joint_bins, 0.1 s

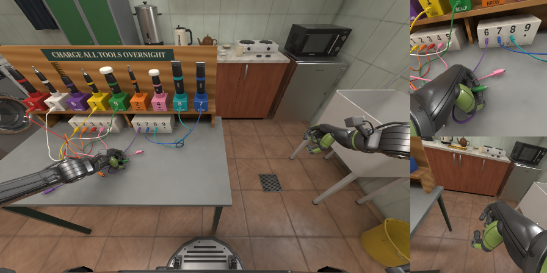R joints -9 127 -23 119 50 0 103, 438 -373 167, 16 43 -89, 96 -26 4, 16, tips 17 25 107, 17 69 108, 7 43 74, -10 40 66, -21 39 59. L joints 59 81 -91 105 32 -21 96, 472 381 -3, 21 -41 -89, -92 -40 -4, 4, tips 18 -32 106, 19 -59 108, 6 -43 74, -10 -40 66, -21 -39 59. Torso joints 386. Base. Head 0 46. Camera 101 0 556, 70 0 -72, 0 -100 0

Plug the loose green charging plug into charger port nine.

128 128 128 128 128 128 128 42 128 128 128 128 128 128 128 128 128 128 128 128 128 128 128 128 128 128 128 128 128 128 0 128 127 128 128 129 128 128 128 128 128 128 128 128 128 128 128 128 128 128 128 128
